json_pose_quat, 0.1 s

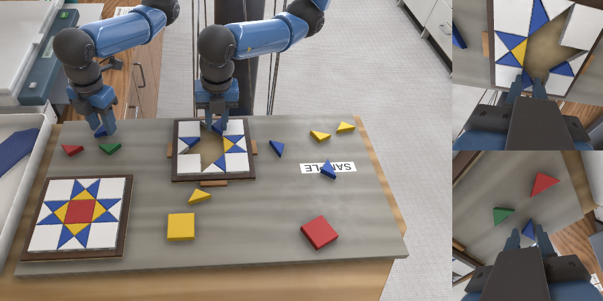R 373 -344 43, 0 0 -100, -36 -93 0, 37. L 370 -65 55, -1 0 -100, 7 -100 0, 26. Base. Camera 957 -54 669, -63 2 -77, 0 100 2
{"right": {"position": [0.373, -0.344, 0.043], "rotation": [0.001, 0.983, -0.184, 0.000], "gripper": 0.037}, "left": {"position": [0.370, -0.065, 0.055], "rotation": [0.000, -0.999, -0.033, 0.003], "gripper": 0.026}, "base": [0.000, 0.000, 0.000]}

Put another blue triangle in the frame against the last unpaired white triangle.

{"right": {"position": [0.373, -0.345, 0.040], "rotation": [0.001, 0.983, -0.184, 0.001]}, "left": {"position": [0.370, -0.066, 0.052], "gripper": 0.023}}
